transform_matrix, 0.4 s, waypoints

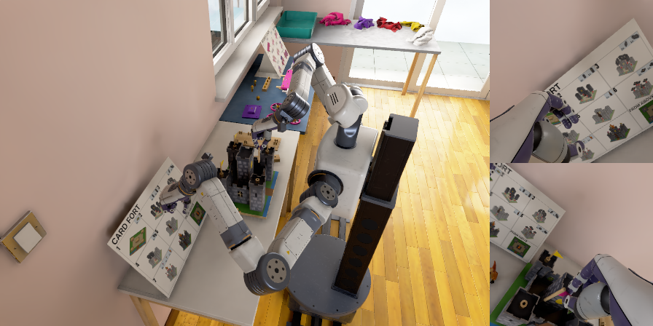R 339 100 313, 6 1 -100, 99 13 6, 0, tips 15 41 124, 16 53 125, 6 44 64, -10 42 57, -22 41 52. L 466 463 271, 0 0 -100, -98 -19 0, 27, tips 15 -26 124, 24 -68 125, 7 -68 125, -10 -40 66, -22 -39 59. Base. Camera -45 977 1060, 35 -67 -65, -90 -44 -2
right matrix: -0.129 0.990 0.063 0.339 0.992 0.129 0.010 0.100 0.002 0.064 -0.998 0.313; gripper: 0.000; thumb: 0.015 0.041 0.124; index: 0.016 0.053 0.125; middle: 0.006 0.044 0.064; ring: -0.010 0.042 0.057; little: -0.022 0.041 0.052
left matrix: 0.189 -0.982 -0.002 0.466 -0.982 -0.189 0.000 0.463 -0.001 0.002 -1.000 0.271; gripper: 0.027; thumb: 0.015 -0.026 0.124; index: 0.024 -0.068 0.125; middle: 0.007 -0.068 0.125; ring: -0.010 -0.040 0.066; little: -0.022 -0.039 0.059
base: 0.000 0.000 0.000

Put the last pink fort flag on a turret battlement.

right matrix: -0.090 0.993 0.071 0.336 0.996 0.089 0.013 0.121 0.007 0.072 -0.997 0.275; thumb: 0.016 0.047 0.122; index: 0.017 0.047 0.123; little: -0.021 0.040 0.053
left matrix: 0.189 -0.982 -0.001 0.466 -0.982 -0.189 0.000 0.463 0.000 0.001 -1.000 0.272; middle: 0.007 -0.067 0.125; ring: -0.010 -0.041 0.065; little: -0.021 -0.039 0.059
